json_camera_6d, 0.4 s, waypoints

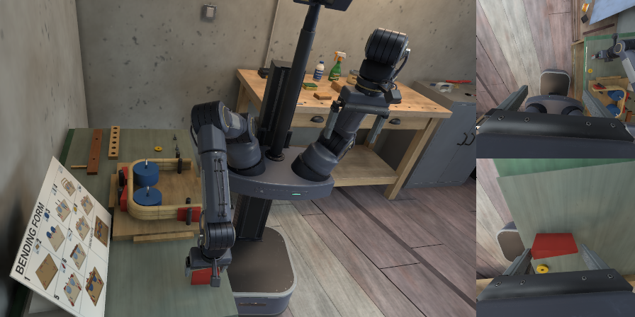R -100 337 958, -23 65 73, -95 0 -30, 96. L 286 -59 812, -16 83 54, -98 -9 -16, 110. Base. Camera 1601, 16 -83 -54
{"right": {"position": [-0.100, 0.337, 0.958], "rotation": [0.199, 0.762, -0.617, -0.953, 0.004, -0.302], "gripper": 0.096}, "left": {"position": [0.286, -0.059, 0.812], "rotation": [0.089, 0.557, -0.825, -0.983, -0.085, -0.163], "gripper": 0.110}, "base": [0.000, 0.000, 0.000]}

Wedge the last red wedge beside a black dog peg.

{"right": {"position": [-0.102, 0.343, 0.965], "rotation": [0.199, 0.760, -0.618, -0.953, 0.004, -0.303], "gripper": 0.096}, "left": {"position": [0.286, -0.059, 0.812], "rotation": [0.089, 0.558, -0.825, -0.983, -0.085, -0.163], "gripper": 0.110}, "base": [0.000, 0.000, 0.000]}
